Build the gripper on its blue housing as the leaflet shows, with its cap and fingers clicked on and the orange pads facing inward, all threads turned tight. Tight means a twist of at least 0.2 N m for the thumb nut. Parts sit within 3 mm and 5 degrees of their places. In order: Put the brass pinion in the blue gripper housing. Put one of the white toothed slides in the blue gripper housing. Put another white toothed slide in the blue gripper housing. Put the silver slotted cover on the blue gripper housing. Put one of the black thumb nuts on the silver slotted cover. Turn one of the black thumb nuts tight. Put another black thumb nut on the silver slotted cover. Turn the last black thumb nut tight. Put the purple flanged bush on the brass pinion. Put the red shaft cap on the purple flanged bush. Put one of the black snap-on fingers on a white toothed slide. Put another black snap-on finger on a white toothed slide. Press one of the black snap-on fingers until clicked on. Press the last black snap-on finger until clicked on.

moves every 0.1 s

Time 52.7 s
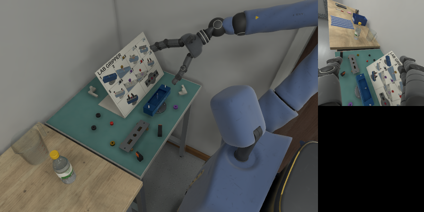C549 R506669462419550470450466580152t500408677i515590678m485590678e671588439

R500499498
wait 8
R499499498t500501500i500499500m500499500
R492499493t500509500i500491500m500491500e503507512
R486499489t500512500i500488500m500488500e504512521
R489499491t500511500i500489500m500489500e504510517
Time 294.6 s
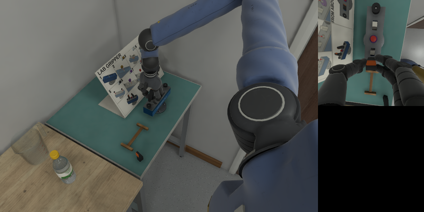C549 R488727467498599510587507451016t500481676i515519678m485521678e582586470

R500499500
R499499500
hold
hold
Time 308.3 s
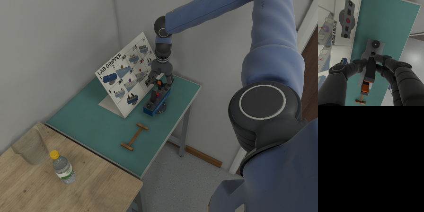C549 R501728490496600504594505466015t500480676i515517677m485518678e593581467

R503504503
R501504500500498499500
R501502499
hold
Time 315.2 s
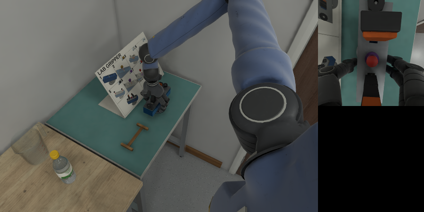C549 R494750476506599511587500450069t500453677i515545678m485546678e569592472

hold
R502513500
R502512500
R502503500
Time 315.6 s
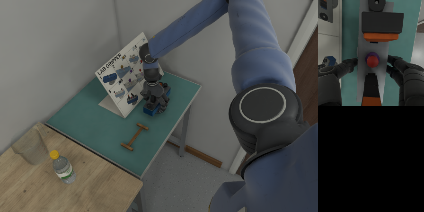C549 R494750476505599511587501450069t500453677i515545678m485546678e569592472

R502493499e502502500
R501483499e508499499
R501474498e510497499
R502469497502500500500
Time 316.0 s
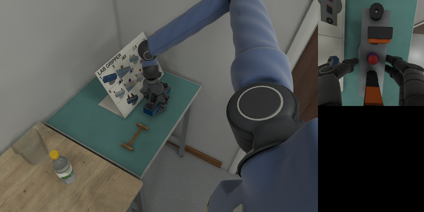C549 R494745477507599512587500450069t500453677i515545678m485546678e574591472

R501466496503500503500
R504461496507500507500
R505453496510501512500
R506446494510502513500e551484485
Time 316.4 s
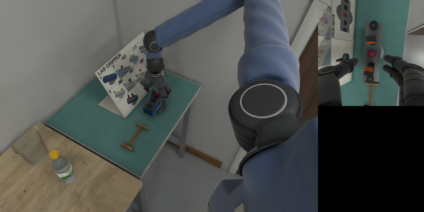C549 R494730476499598520586510451069t500453677i515545678m485546678e588585469

R505441492508503511500e548486484
R506441490504504506500e538487486
R508441487501504503500e527488488
R511445480499504501500e524488488
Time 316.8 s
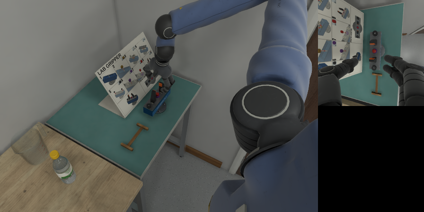C549 R497706473488595529582526449069t500453677i515545678m485546678e606578462

R514454474498505500500e519489490
R519484470497505499500e510495494
R520514469497504498500e503498499
R513530479499502499500e495504503
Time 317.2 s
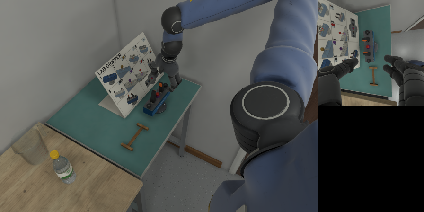C549 R505695460490596527578525442070t500453677i515545678m485546678e612575459

R505528490500501500500e495507504
R501518496
R501507497
R501501498500500501500
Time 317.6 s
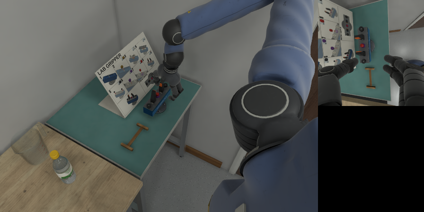C549 R506704458490596527577525441070t500453677i515545678m485546678e610577460

hold
hold
hold
hold
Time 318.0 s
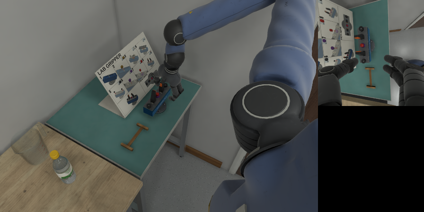C549 R507704458489595528577526441070t500453677i515545678m485546678e611577460

hold
hold
R500498498
hold
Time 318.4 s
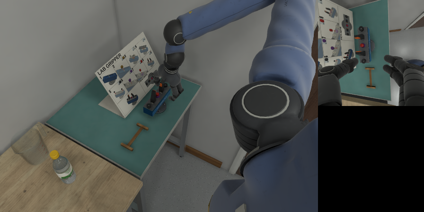C549 R506704458489596527577526441070t500453677i515545678m485546678e611577460

hold
hold
hold
hold
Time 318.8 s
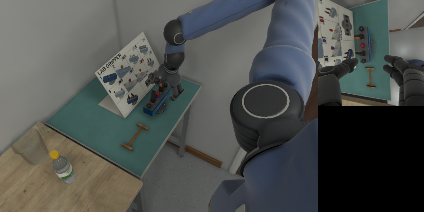C549 R506704458489596527577526441070t500453677i515545678m485546678e611577460

done
